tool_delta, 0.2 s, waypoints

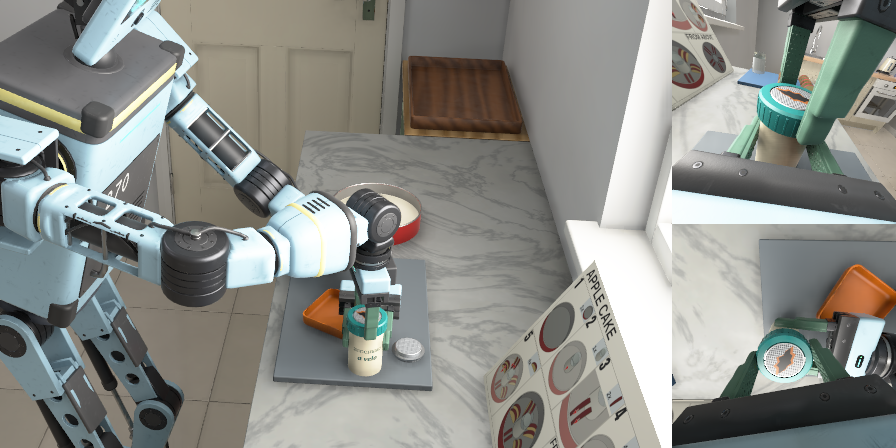R 80 926 1213, 0 100 1, -19 -1 98, 69. L 83 971 1210, -10 20 -97, -99 1 10, 58. Camera 1045, 2 52 85, 100 -3 0

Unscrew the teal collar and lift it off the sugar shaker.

R499498499502500488512 L500501499500500500490
